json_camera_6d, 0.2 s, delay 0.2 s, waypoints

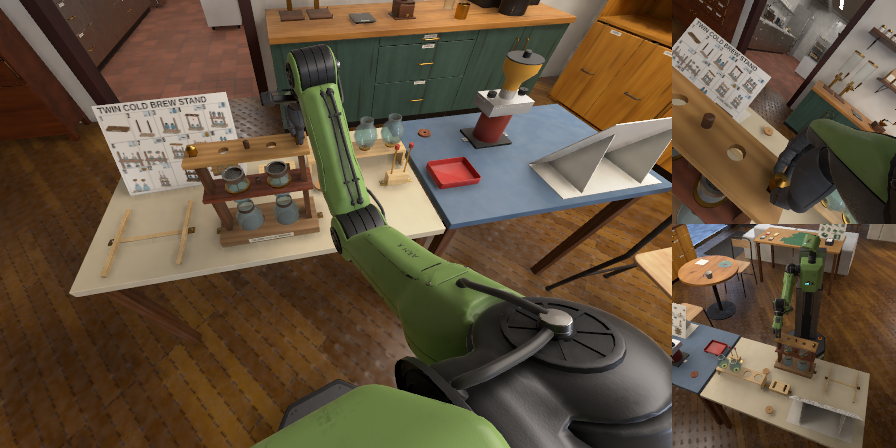R -93 -220 644, -2 57 82, -34 -78 53, 17, tips 15 31 125, 24 63 126, 6 63 126, -10 40 66. Base. Head -25 52. Camera 685, 0 -61 -79
{"arm": {"position": [-0.093, -0.220, 0.644], "rotation": [-0.941, 0.269, -0.208, -0.339, -0.779, 0.527], "gripper": 0.017, "thumb": [0.015, 0.031, 0.125], "index": [0.024, 0.063, 0.126], "middle": [0.006, 0.063, 0.126], "ring": [-0.010, 0.040, 0.066]}, "base": [0.000, 0.000, 0.000], "head": [-0.437, 0.909]}

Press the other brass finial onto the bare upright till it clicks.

{"arm": {"position": [-0.093, -0.220, 0.644], "rotation": [-0.941, 0.269, -0.204, -0.337, -0.780, 0.527], "gripper": 0.000, "thumb": [0.016, 0.048, 0.119], "index": [0.023, 0.055, 0.123], "middle": [0.006, 0.055, 0.122], "ring": [-0.010, 0.040, 0.063]}, "base": [0.000, 0.000, -0.001], "head": [-0.432, 0.908]}
